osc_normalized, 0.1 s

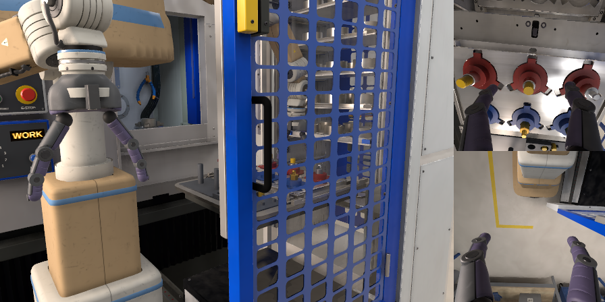R 340 -65 183, 0 0 -100, 0 100 0, 126, tips 0 -74 146, 0 74 147. L 21 688 70, -5 0 -100, 99 14 -5, 116, tips 0 69 148, 0 -63 150. Base. Camera 833 -186 304, -80 58 -17, 59 81 -2

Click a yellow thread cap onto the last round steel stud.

[0.000, 0.000, 0.000, 0.000, 0.000, 0.000, -1.00, 0.000, 0.000, 0.000, 0.000, 0.000, 0.000, 0.000, 0.000, 0.000, 0.000, 0.000, 0.000, -1.00, 0.000, 0.000, 0.000, 0.000, 0.000, 0.000, 0.000, 0.000, 0.000]
